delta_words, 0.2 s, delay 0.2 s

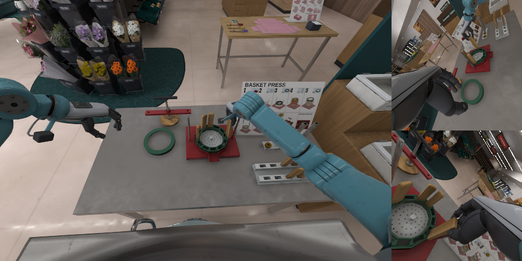R 164 496 432, 13 99 3, -7 -2 100, 10, tips 15 30 124, 24 66 126, 6 44 124. L -290 384 290, 0 100 0, -67 0 -74, 35, tips 15 -22 124, 24 -72 125, 7 -72 125. Base. Head -3 53. Camera 696, 0 80 60, 100 0 0

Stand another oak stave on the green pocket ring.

R down 12 away 11 cw 11 close 10t502513497i498487496m500500500 L right 0t500500500m500499500
